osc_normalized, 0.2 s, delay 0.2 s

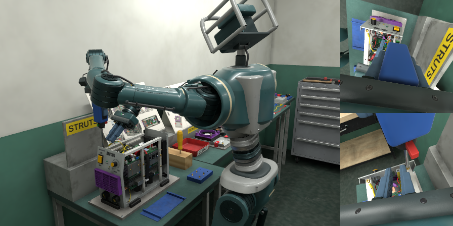R 436 296 1082, 8 76 -64, 99 -10 0, 15. L 462 316 1193, 0 0 -100, 100 2 0, 43. Base. Camera -421 1026 1480, 59 -77 -26, -80 -60 -2

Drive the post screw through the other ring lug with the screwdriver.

[0.000, 0.000, 0.000, 0.000, 0.000, 0.000, 0.72, 0.000, 0.000, 0.000, 0.000, 0.000, 0.000, 0.41, 0.000, 0.000, 0.000]
